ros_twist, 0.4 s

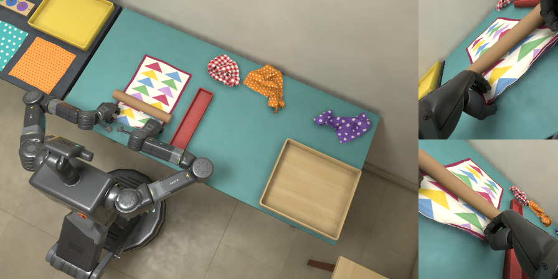R 412 -105 40, 3 0 -100, 100 -1 3, 0, tips 16 54 118, 20 58 125, 3 56 124, -12 54 122, -27 55 109. L 399 110 15, 2 0 -100, -100 7 -2, 36, tips 15 -21 124, 21 -73 125, 4 -72 125, -12 -73 122, -28 -75 109. Base. Camera 71 -559 1626, 25 11 -96, 43 -90 1

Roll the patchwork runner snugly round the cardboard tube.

right_twist: {linear: {x: 0.000, y: 0.000, z: 0.000}, angular: {x: 0.00, y: 0.00, z: 0.00}}
right_gripper: {position: 0.000}
right_thumb: {thumb_x: 0.000, thumb_y: 0.000, thumb_z: 0.000}
right_index: {index_x: 0.000, index_y: 0.000, index_z: 0.000}
right_middle: {middle_x: 0.000, middle_y: 0.000, middle_z: 0.000}
right_ring: {ring_x: 0.000, ring_y: 0.000, ring_z: 0.000}
right_little: {little_x: 0.000, little_y: 0.000, little_z: 0.000}
left_twist: {linear: {x: 0.004, y: -0.002, z: 0.002}, angular: {x: 0.00, y: 0.00, z: 0.00}}
left_gripper: {position: 0.023}
left_thumb: {thumb_x: 0.003, thumb_y: -0.029, thumb_z: -0.005}
left_index: {index_x: 0.000, index_y: 0.014, index_z: -0.003}
left_middle: {middle_x: 0.000, middle_y: 0.007, middle_z: -0.002}
left_ring: {ring_x: 0.000, ring_y: 0.011, ring_z: 0.000}
left_little: {little_x: 0.000, little_y: 0.012, little_z: 0.000}
cmd_vel: {linear: {x: 0.000, y: 0.000}, angular: {z: 0.000}}
